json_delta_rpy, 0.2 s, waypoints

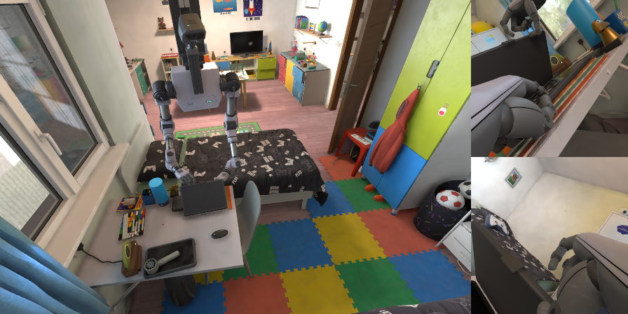R 353 -143 195, 54 35 -76, 64 41 64, 28, tips 16 17 108, 24 76 109, 5 43 74, -11 40 67, -27 38 60. L 231 21 -4, 39 -39 -83, -59 59 -55, 0, tips 32 -78 95, 27 -115 119, 5 -40 64, -11 -38 59, -27 -36 55. Base. Camera 1396 -26 1178, -78 14 -61, 21 98 -5

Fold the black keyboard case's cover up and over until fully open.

{"right": {"position": {"x": 58.4, "y": -2.4, "z": 8.6}, "rotation": {"roll": -1.9, "pitch": 2.8, "yaw": -0.3}, "grip": 0.27, "thumb": {"thumb_x": -0.6, "thumb_y": 1.2, "thumb_z": 0.3}, "index": {"index_x": 0.1, "index_y": 0.5, "index_z": 0.2}, "middle": {"middle_x": 0.0, "middle_y": 0.0, "middle_z": 0.1}, "ring": {"ring_x": 0.0, "ring_y": 0.1, "ring_z": 0.0}, "little": {"little_x": 0.2, "little_y": -0.3, "little_z": -0.2}}, "left": {"position": {"x": 0.2, "y": -0.5, "z": -2.5}, "rotation": {"roll": 0.6, "pitch": 0.7, "yaw": -0.2}, "thumb": {"thumb_x": -0.2, "thumb_y": 0.2, "thumb_z": 0.1}, "index": {"index_x": -1.0, "index_y": 9.7, "index_z": 4.1}, "middle": {"middle_x": 0.0, "middle_y": 0.0, "middle_z": -0.1}, "ring": {"ring_x": 0.3, "ring_y": 0.6, "ring_z": 0.1}, "little": {"little_x": 0.3, "little_y": 0.1, "little_z": 0.2}}, "base": {"forward": -0.2, "left": -0.7, "turn_left": 0.0}}
